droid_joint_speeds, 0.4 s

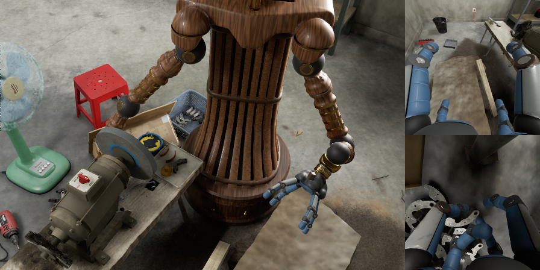R joints -90 -44 54 37 87 -40 -42, 277 -654 27, -3 12 -99, 100 8 -2, 30, tips 0 -25 179, 48 0 179, 0 25 179, 26 0 113. L joints 80 31 -75 134 57 -75 129, 642 195 745, 66 -56 -50, -13 -74 66, 195, tips 0 110 179, 110 0 179, 0 -110 179, -110 0 179. Torso joints 16. Base. Camera 1488 -30 2021, -67 -7 -74, -14 99 3

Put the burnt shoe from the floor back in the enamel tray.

[-0.05, 0.04, 0.06, -0.11, 0.04, 0.00, -0.09, 0.84, 0.000, 0.000, 0.000, 0.000, 0.000, 0.000, 0.000, 0.000, 0.000, 0.000, 0.000, 0.000, 0.00, 0.00, 0.00, 0.00, 0.00, 0.00, 0.00, 0.00, 0.000, 0.000, 0.000, 0.000, 0.000, 0.000, 0.000, 0.000, 0.000, 0.000, 0.000, 0.000, 0.000, 0.000, 0.000, 0.000]
